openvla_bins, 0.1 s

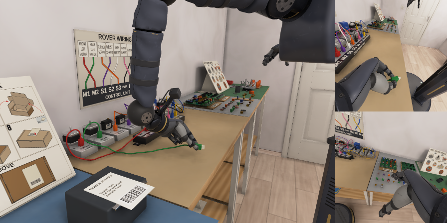R 584 -263 1217, -25 97 0, -72 -19 66, 96, tips 15 -12 123, 21 106 124, 4 106 125, -13 107 122, -28 104 102. L 87 106 717, 69 72 10, -13 25 -96, 2, tips 15 -34 124, 16 -57 125, 7 -44 67, -10 -41 59, -21 -41 53. Base. Camera 335, 2 -97 -25

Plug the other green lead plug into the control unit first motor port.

128 128 128 128 128 128 255 128 128 128 128 128 128 128 128 128 128 128 128 128 128 128 128 120 126 128 128 128 0 128 128 128 128 128 128 128 128 128 128 128 128 128 128 128 128 128 128
